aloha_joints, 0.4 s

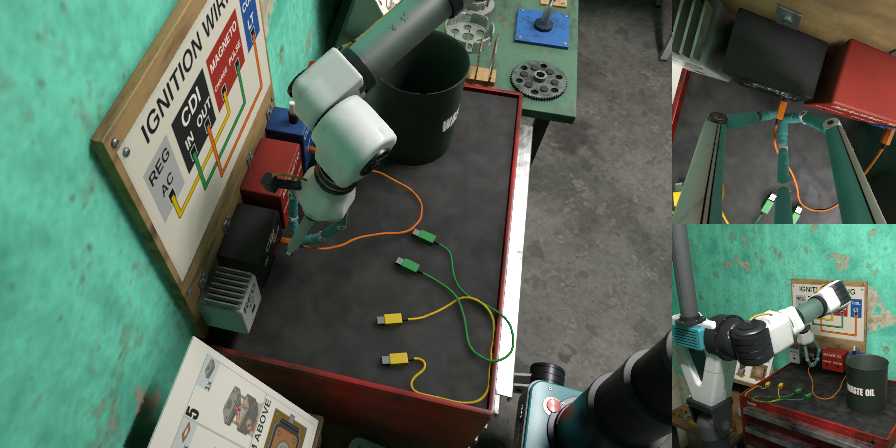R joints 102 10 -120 70 -87 60 -20, 672 29 66, 32 -2 -95, -16 -99 -3, 6, tips 0 -19 198, 2 2 199, -5 1 199. Torso joints 487. Camera 457 484 857, 17 -53 -83, -96 -29 -1
[1.775, 0.178, -2.090, 1.215, -1.518, 1.040, -0.347, 0.03, 0.000, -0.019, 0.198, 0.002, 0.002, 0.199, -0.005, 0.001, 0.199, 0.487]

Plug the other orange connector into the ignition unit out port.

[1.757, 0.172, -2.084, 1.156, -1.510, 1.038, -0.392, 0.44, 0.000, 0.025, 0.176, -0.051, -0.029, 0.156, 0.050, -0.029, 0.156, 0.487]
